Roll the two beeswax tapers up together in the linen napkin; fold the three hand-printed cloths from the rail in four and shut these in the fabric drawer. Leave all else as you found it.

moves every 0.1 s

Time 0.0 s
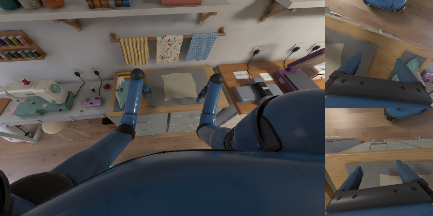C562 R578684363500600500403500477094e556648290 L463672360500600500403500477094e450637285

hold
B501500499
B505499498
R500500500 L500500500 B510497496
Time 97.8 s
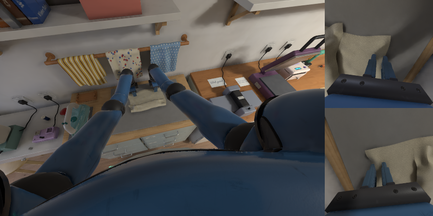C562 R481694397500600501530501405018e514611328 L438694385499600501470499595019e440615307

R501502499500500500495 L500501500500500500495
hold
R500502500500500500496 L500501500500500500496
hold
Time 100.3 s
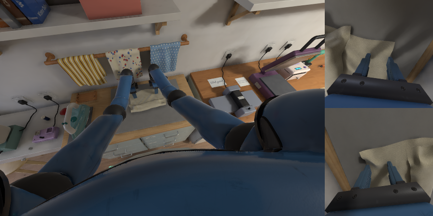C562 R482692394500600499530499405046e515617323 L438692382500600500470500595047e440620303

hold
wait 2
R500500499
L500500499
R500501499 L500501499
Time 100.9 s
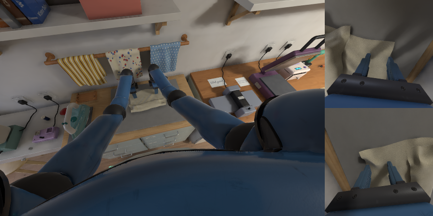C562 R482692393500600499530499405046e515618323 L438692382500600500470500595047e440620303

R500502500 L500502499
R500502500501499500500 L500502499
R500502500 L501502499
R500503499 L501502498
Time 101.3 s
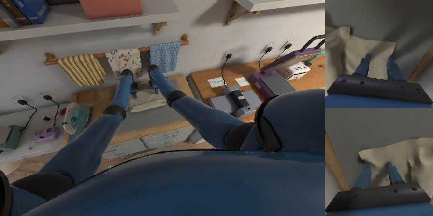C562 R482694393500600500531500405046e515618323 L439693382500600500470500595047e440620303

R500502499 L500503498
R500502499
L500502499
hold
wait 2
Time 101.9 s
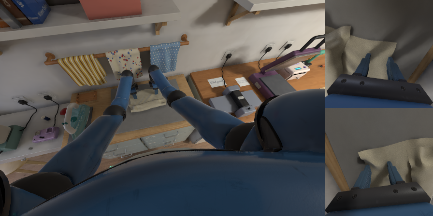C562 R482694394500600500531500405046e515618323 L439694382500600500470500595047e440621303

hold
R500502500500500500493 L500502499500500500493
hold
hold
R500502500500500500504 L500502500499500500493
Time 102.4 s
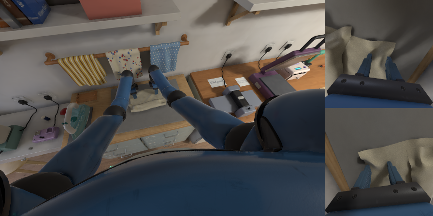C562 R482694394500600501531500405046e515618323 L439694382500600501470499595040e440621303

L500502500500500500493
R500502500500500500493 L500502500500500500493
L500502500500500500493
L500502500500500500493
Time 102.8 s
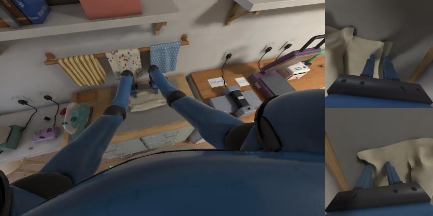C562 R482694394500600501531501405040e515618323 L439694382500600501470499595026e440621303

R500502499499500500504 L500502499500500500493
R500502499499500500504 L500502500499500500493
R501502500500500500504 L500502500499500500493
L500502500500500500494
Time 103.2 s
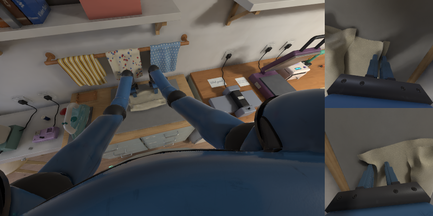C562 R482694394500600501531500405033e515618323 L439694382500600500470500595012e440620304

hold
R500502500500500500504 L500502499500500500497
hold
R500502499499500500493 L500502499499500500497
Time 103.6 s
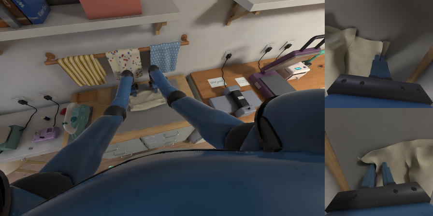C562 R482694394500600501531501405021e515618323 L439694382500600501469499595002e440621303

hold
R501502500500500500494
L500502500500500500504
R501503500500500500497
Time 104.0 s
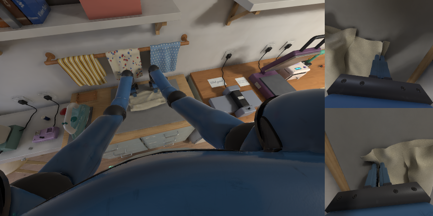C562 R482694394500600501531501405010e515618323 L439694382500600500469500595002e440621303

hold
R501502500500500499497
hold
hold
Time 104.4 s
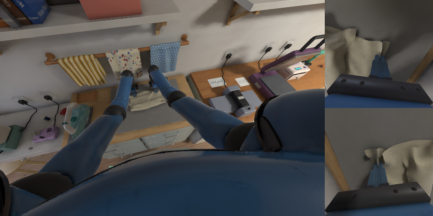C562 R482694394500600501531501405002e515618323 L439694382500600500469500595002e440621303

hold
hold
R501502500499500500504
hold
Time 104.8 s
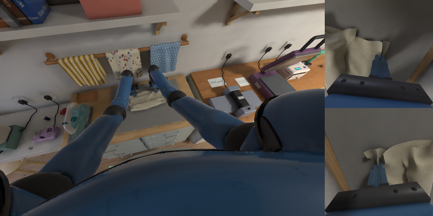C562 R482694394500600500531500405002e515618323 L439694382500600500469500595002e440621303

hold
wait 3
R501499499 L500499499
R501495499500501500500 L500495498
R501491499 L500490498
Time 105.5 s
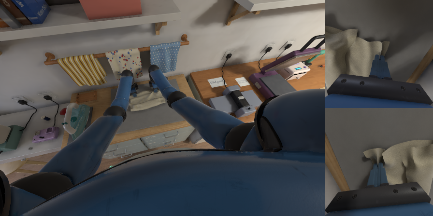C562 R482693393500600500531500405002e516619322 L439693381500600500469500595002e440622302

R501488498 L500486496
R501487497 L500485495499500499500
R501486496 L501486494
R502488494 L501486493
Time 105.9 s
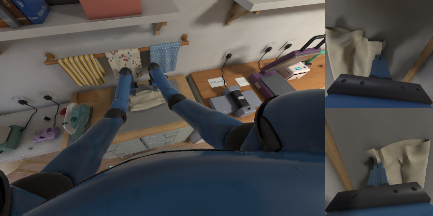C562 R482687392500600500530500405002e517622320 L439687380501600500470501595002e440624300

R503488492 L501486491
R503488491 L502487489
R503489489 L503489487
R503491488 L503490487
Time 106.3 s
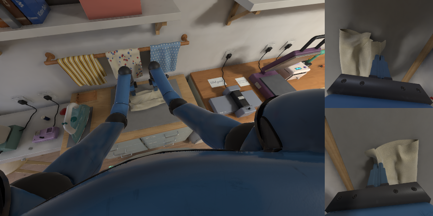C562 R483683389500600500530500405002e518627316 L440681376501600500470501595002e441629295

R503492488 L502491487
R503494488 L502493486
R504494487 L503494485
R504495486 L503494484
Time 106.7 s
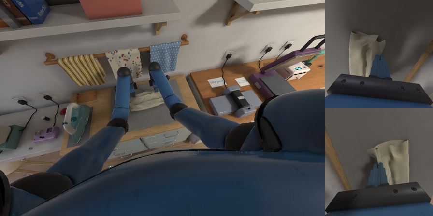C562 R485679382500600500530500405002e520632311 L442678369501600500470500595002e441634290

R504496486 L503495484
R504497486 L503496484
R504498486 L503498484
R504500487 L503500484
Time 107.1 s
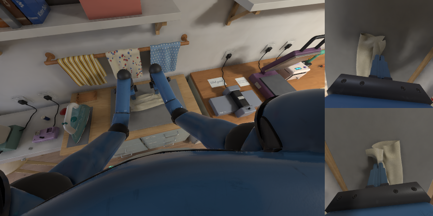C562 R486677376500600500530501405002e521636306 L443676362501600500469501595002e442638285

R504503487 L503503485
R504505487 L503506485
R504506487 L503507485
R504507487 L503508485
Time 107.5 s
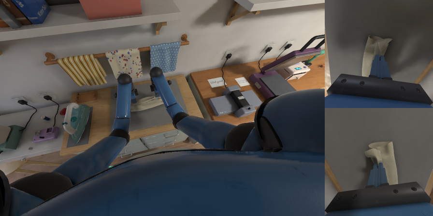C562 R487679370500600500530500405002e523640301 L445678355501600500470501595002e443642279

R504508487 L503509486
R503508488 L502510487
R503507489 L502510487
R503508490 L502509489
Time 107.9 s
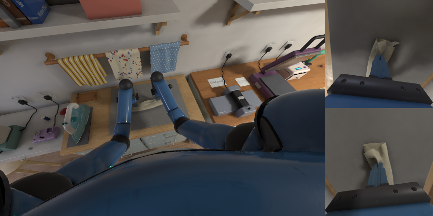C562 R488682365500600500530500405002e525643296 L446681350501600500470501595002e443645273

R503507492 L502509491
R502506494 L501507493
R502504496 L500505495
R501502498
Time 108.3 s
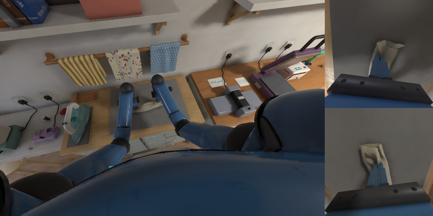C562 R489685362500600500530500405002e527645293 L447685346501600500469501595002e443647269

L500501499
hold
hold
hold
hold
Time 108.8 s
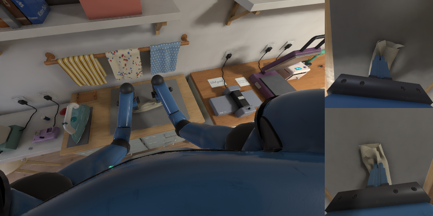C562 R489685362500600500530500405002e527645293 L447685346501600499469501595002e443647269

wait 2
R501500500
R501500498 L500500499
R502500496 L501500497500501501500
R502501495 L501501495
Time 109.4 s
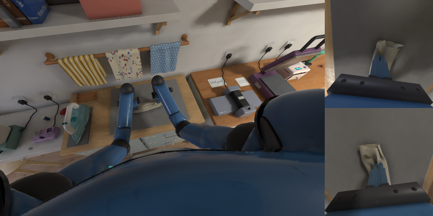C562 R490685360500600500530500405002e527645292 L447685345500600500470501595002e443647268

R502501495 L501501495
R501500495500500499500 L501500495
R501500495 L501500495
R501501495 L501501496
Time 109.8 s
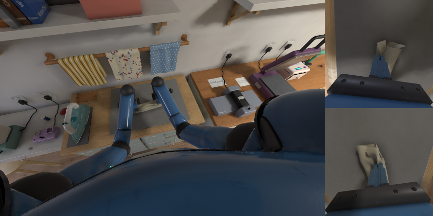C562 R490685358500600500530500405002e528646291 L448685343500600500470500595002e443648266

R502501494 L501501496501500501500
R502500494 L501501495
R501501494 L501502495
R501502495 L501502496
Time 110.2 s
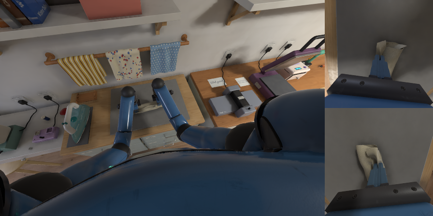C562 R491686356500600500530500405002e528647288 L448686341499600501470499595002e444649264

R501502495 L501502496
R500503495 L500503496
R500503496 L500503497
R501502497 L501503497
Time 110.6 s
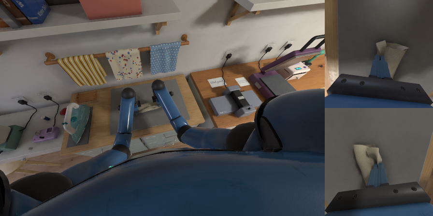C562 R491687354501600500530500405002e529648287 L449687339499600501470499595002e444650262

R501502497 L501502498
R501502498 L500501499
hold
hold
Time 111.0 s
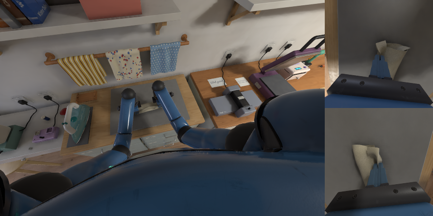C562 R491688353501600500530500405002e530648286 L449688339499600501470499595002e444650262

hold
R500501498 L501501498
R500503496 L501502497
R501504495 L501504495499499500500
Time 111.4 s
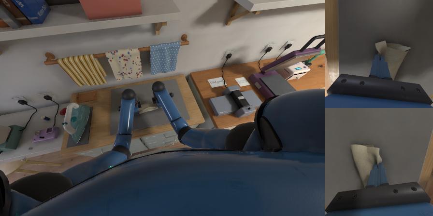C562 R491689352501600500530500405002e530649285 L449689338499600501470499595002e444650261

R501505494 L501505494
R501504495 L501504496
R501502497 L501502498500500499500
R500501499
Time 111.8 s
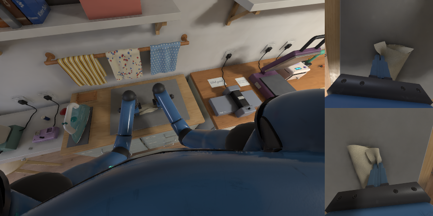C562 R492690350501600500530500405002e531650283 L449690337500600500469500595002e444651260

L500500499
hold
L500500500
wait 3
R501500498500500501540 L500500498500500500540
R501500496500500501540 L501500497500500500540
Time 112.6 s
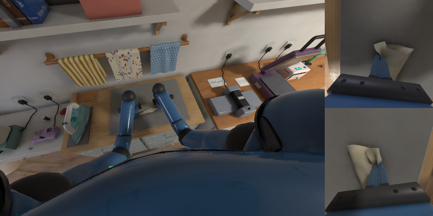C562 R492691350500600500530500405002e531650283 L450690336500600500469500595002e444651259

R501500494500500500540 L502501495500500500540
R502500493500500500540 L501501493500500501540
R502500495500500500540 L501500494
R501500497500500500529 L501500497
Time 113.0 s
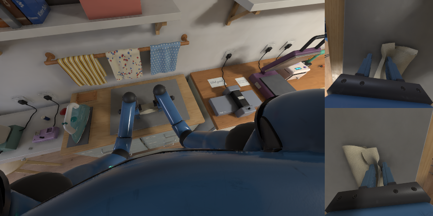C562 R492691348500600500530500405029e532651281 L450691334500600500469500595044e444651257

hold
hold
hold
hold
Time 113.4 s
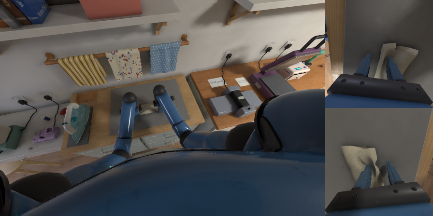C562 R492691347500600500530500405044e532651280 L450691334500600500469500595044e444651257

R500500499
hold
hold
hold
R500496500499500500516 L500495499500501500516
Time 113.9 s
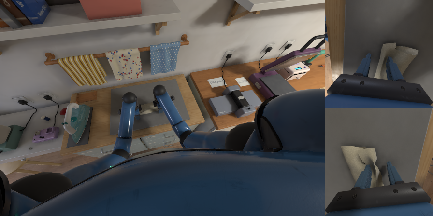C562 R492691347500600500530500405044e532651280 L450691334500600500469500595044e444651257

R501491500 L499491499
R502488501 L498489500501500499500
R502488501 L498488500
R503489503 L496489501
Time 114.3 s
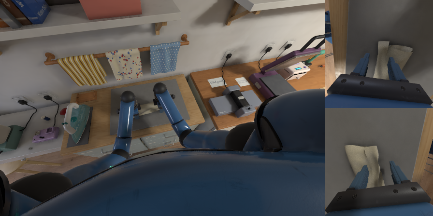C562 R493686347500600499530500405060e532650282 L449686334500600500470500595059e443651257

R504491506 L494491503
R505493511 L491494506
R505494514 L488496510
R505496515 L487496512
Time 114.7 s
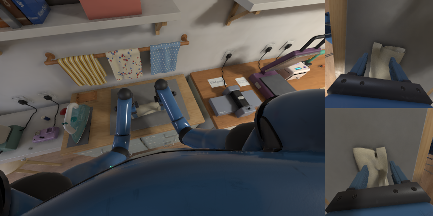C562 R495683351500600499530499405060e531649285 L446684336500600500470500595060e443650261

R505497516 L488496511
R504498513 L490497508
R503499509 L493498505
L496499502
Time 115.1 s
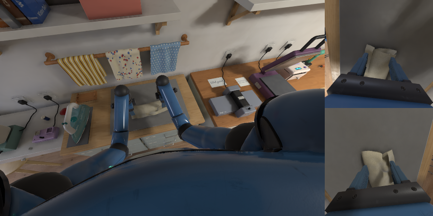C562 R497682357500600499530499405060e530647289 L441682340501600500470500595060e441649264

hold
hold
L500500500
hold
hold
